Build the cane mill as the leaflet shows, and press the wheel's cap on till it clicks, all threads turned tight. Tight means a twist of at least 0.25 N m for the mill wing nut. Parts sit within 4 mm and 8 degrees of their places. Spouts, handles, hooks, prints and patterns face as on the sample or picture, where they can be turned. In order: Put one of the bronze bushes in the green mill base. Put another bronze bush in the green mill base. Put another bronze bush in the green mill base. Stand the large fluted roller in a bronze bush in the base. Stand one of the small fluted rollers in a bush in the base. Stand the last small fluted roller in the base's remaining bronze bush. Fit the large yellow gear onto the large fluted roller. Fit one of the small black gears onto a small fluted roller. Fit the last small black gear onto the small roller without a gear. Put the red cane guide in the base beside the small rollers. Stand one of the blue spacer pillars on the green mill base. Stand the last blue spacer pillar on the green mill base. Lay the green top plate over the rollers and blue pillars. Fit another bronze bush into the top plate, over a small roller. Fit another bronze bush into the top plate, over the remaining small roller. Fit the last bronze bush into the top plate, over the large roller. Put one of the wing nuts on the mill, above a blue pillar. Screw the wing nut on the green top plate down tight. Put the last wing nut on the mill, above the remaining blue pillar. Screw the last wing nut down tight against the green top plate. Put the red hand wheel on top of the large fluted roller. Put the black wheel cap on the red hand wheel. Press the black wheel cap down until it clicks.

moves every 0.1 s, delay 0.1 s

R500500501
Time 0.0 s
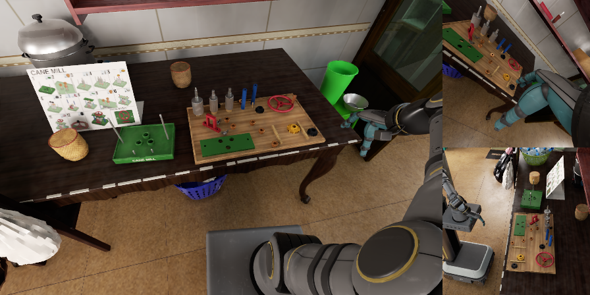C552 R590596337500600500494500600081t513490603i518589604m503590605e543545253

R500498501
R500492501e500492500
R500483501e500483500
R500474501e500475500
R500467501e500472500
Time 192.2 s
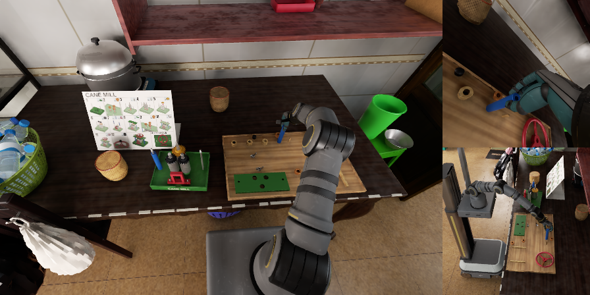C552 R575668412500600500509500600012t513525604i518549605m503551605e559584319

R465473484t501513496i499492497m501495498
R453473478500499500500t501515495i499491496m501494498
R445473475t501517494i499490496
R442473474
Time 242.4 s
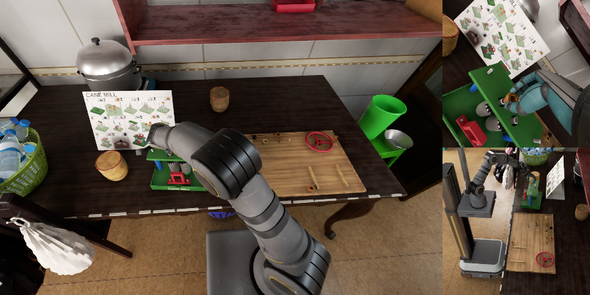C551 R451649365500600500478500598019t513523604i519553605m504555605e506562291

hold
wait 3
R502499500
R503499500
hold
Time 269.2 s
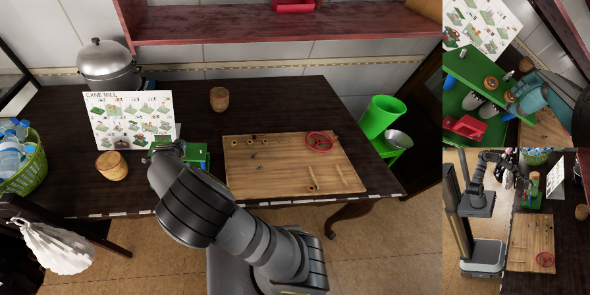C551 R464653362499599514517486598028t513519604i518559605m504560605e496564276

R513482523499494500500
R522481536498491500500i500501500
R532481545497488500500
R540484548497487499500
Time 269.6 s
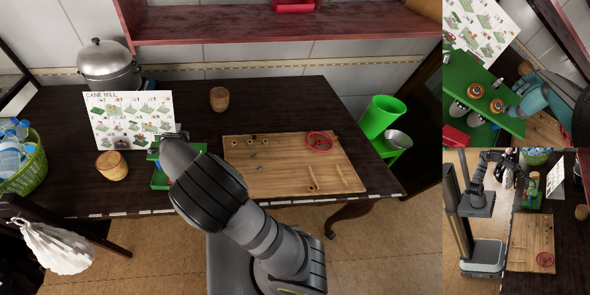C551 R468648370498599513510488599036t513515604i518564606m504564605e500561280

R547485548497486499500
R551488544497486499500
R555490539497487500500
R560495530498488500500
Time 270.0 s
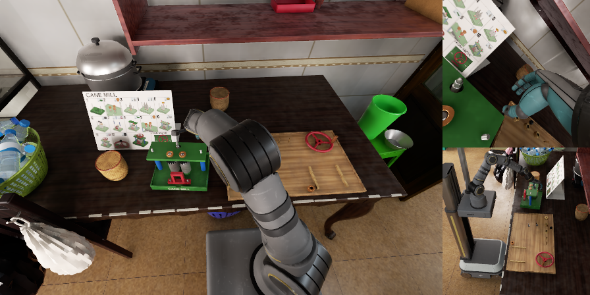C551 R483644385498600508494492599037t513515604i518564605m504564605e513558292

R564500521498489500500
R567506511498490499500
R568510504498491499500
R567514496499492499500
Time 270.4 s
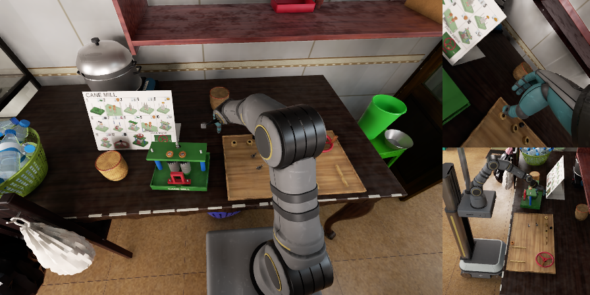C552 R499645391497600505482494598037t513515604i518564606m504564605e526557300

R566517490499494500500
R565520484499495500500
R564521481499496500500
R563522478499496499500
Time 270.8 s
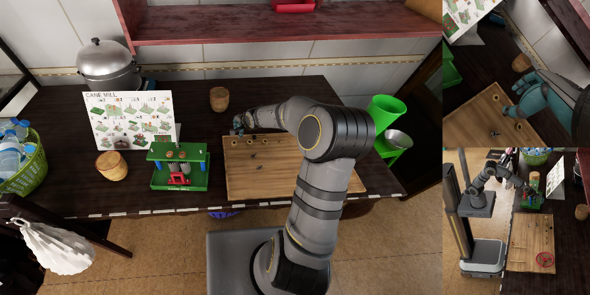C552 R523652386498600504474496597037t513515604i518564605m504564605e548558300

R562522478499497499500
R562523477499497499500
R562523478499497500500
R562523478499496500500
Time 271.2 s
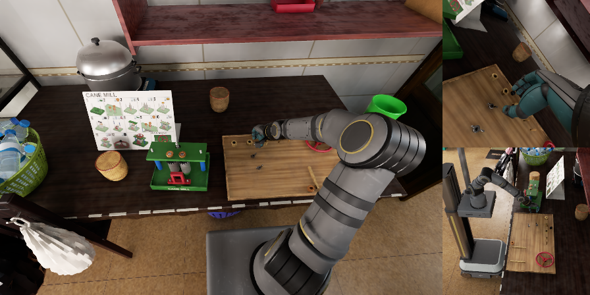C552 R540659380499600503471497596037t513515604i518564606m504564605e561560297

R562523477499496500500
R561523476499496500500
R560522474499497500500
R559523472499497500500
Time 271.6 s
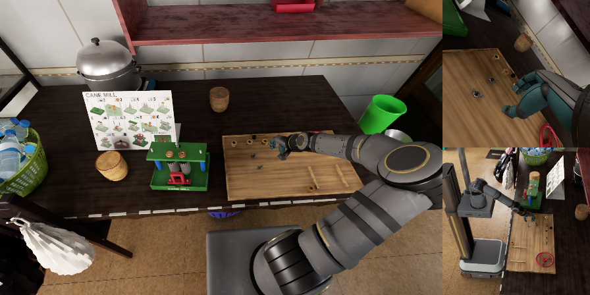C552 R560667372498600502466498594037t513515604i518564606m504564605e580569289

R557523470499497499500e539538458
R555523467499496499500e533539456
R553523464500496499500
R549523460499496499500
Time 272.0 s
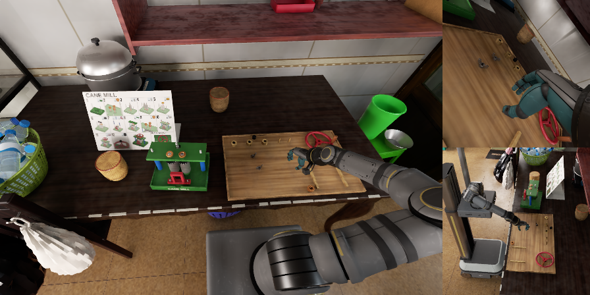C552 R579674362499600501463499593037t513515604i518564605m504564605e594582276

R545523457
R537522459499497499500
R530522464
R519519476499498500500
